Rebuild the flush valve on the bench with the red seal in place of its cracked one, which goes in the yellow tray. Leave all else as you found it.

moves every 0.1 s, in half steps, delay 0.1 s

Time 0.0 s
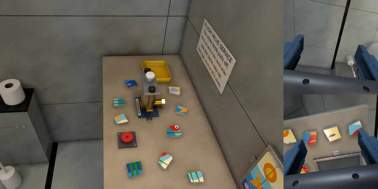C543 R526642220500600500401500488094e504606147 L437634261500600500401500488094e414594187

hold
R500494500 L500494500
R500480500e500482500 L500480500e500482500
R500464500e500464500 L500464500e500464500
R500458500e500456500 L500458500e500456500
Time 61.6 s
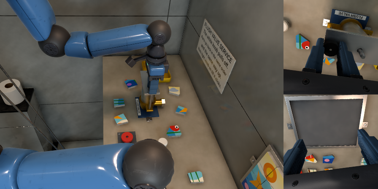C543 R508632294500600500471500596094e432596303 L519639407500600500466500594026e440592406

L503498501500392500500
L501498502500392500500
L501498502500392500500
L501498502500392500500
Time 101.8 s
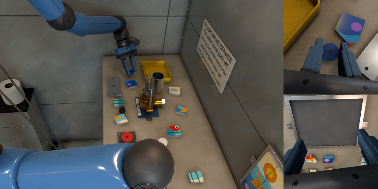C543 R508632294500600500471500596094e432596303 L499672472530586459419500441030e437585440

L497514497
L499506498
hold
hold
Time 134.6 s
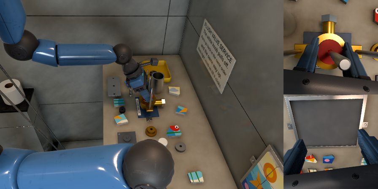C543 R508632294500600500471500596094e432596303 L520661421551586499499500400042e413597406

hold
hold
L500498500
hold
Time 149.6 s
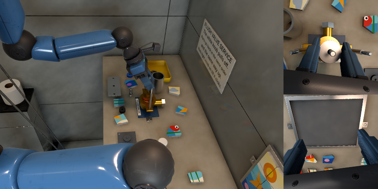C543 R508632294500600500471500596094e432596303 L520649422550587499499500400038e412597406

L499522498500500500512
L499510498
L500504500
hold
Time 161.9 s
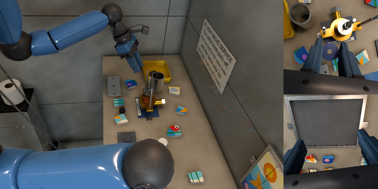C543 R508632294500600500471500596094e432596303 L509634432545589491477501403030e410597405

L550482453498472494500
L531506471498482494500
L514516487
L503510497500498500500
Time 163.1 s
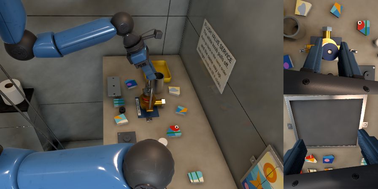C543 R508632294500600500471500596094e432596303 L520633421550587500499500400030e413597406

L499540498
L500542500
L500530500
L500518500500500500512
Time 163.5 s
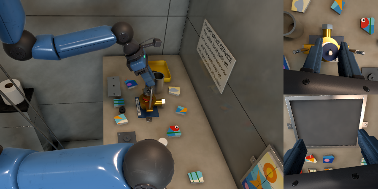C543 R508632294500600500471500596094e432596303 L520642421550587500499500400030e412597406

L500508500
L500502500
hold
hold
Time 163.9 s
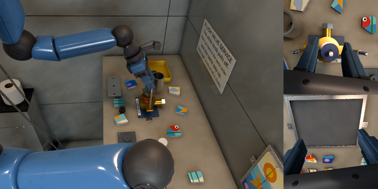C543 R508632294500600500471500596094e432596303 L520643421550587500499500400042e412597406

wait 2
L492486501
L484468503
L473444509500504500500
L470426517501510502535
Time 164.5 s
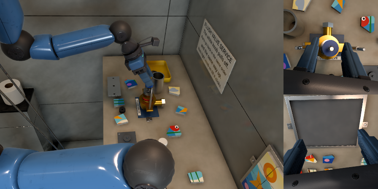C543 R508632294500600500471500596094e432596303 L517637422550587499498500400042e410597405

L487428536501518502500
L513444555500526504500
L537470567500532504500
L553494569499536503500
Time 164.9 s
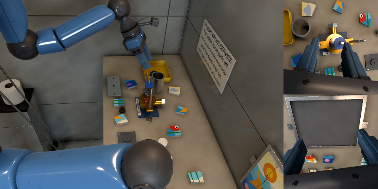C543 R508632294500600500471500596094e432596303 L517625431548587492483500401048e415596407

L553510564501536502500
L546520557500536500500
L536540543499536498500
L524560531499534498500
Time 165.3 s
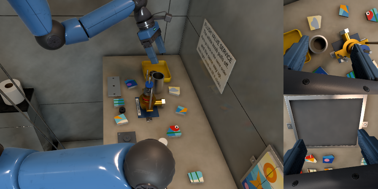C543 R508632294500600500471500596094e432596303 L528628444543588478456499410077e433593418

L514578518500528496500
L508586509500522496500
L504570505499514498500
L501546502500506500500
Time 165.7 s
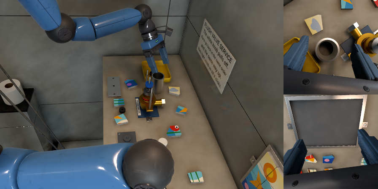C543 R508632294500600500471500596094e432596303 L531647448539587469438499421077e441589424

L500522500
hold
hold
hold
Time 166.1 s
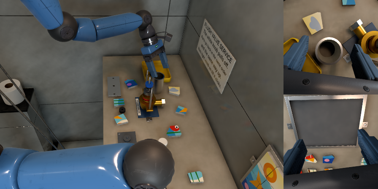C543 R508632294500600500471500596094e432596303 L531650448539587469438500422077e441589425

hold
L500514500
L500528500
L497534499
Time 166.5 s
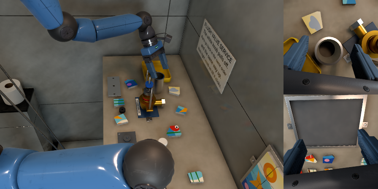C543 R508632294500600500471500596094e432596303 L531652448539587469438500422077e441589425

L497536499
L500528500
L500518500500500500469
L500510500
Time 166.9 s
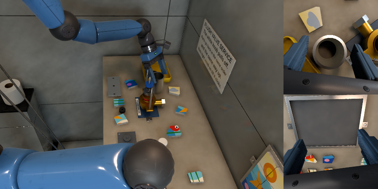C543 R508632294500600500471500596094e432596303 L531659448539587469438500422077e442588425

hold
hold
hold
hold
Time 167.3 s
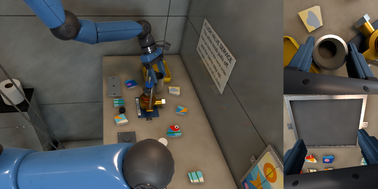C543 R508632294500600500471500596094e432596303 L531660448539587469438500422057e443588426

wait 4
L497498499
hold
hold
hold
L500482500
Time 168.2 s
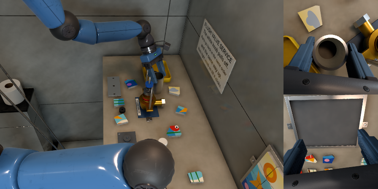C543 R508632294500600500471500596094e432596303 L531660448539587469438500422057e442588425

L500462500
L502432499
L498408496
L497394493
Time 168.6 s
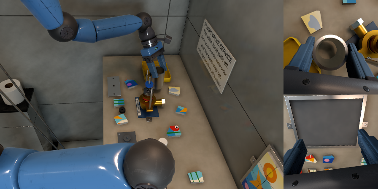C543 R508632294500600500471500596094e432596303 L531649448539587469438500422057e441589424

L495392489
L493394483
L490398476
L483404459
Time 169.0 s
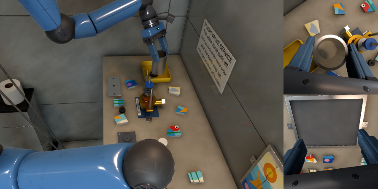C543 R508632294500600500471500596094e432596303 L530626445539587469438500422057e440590423

L478414442
L471434426
L465456417
L466490421
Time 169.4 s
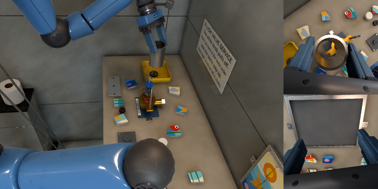C543 R508632294500600500471500596094e432596303 L524610432539587469438500422057e437592419

L474524433
L484560461
L495586487
L499598498
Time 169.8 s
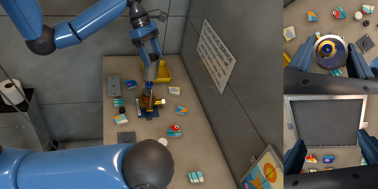C543 R508632294500600500471500596094e432596303 L519622420539587469438500422057e426595411

L498592501
L498568501
L498542501
L498518501
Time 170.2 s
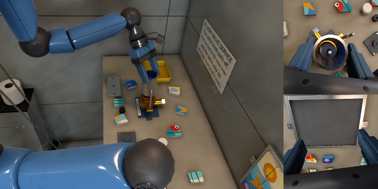C543 R508632294500600500471500596094e432596303 L520637420539587469438499422057e423596410

hold
hold
L500502500
L500508500
L499508498
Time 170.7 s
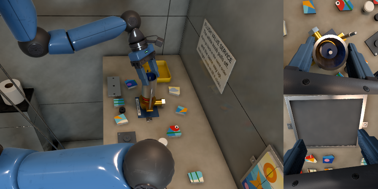C543 R508632294500600500471500596094e432596303 L519639420539587469438500422057e422596410

L497506499
hold
L498500501
hold
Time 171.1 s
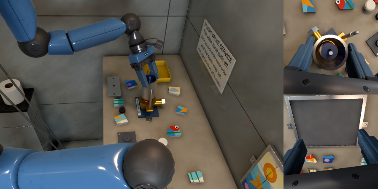C543 R508632294500600500471500596094e432596303 L519641420539587469438500422057e422596410

hold
L500504500
L500512500
L499516498
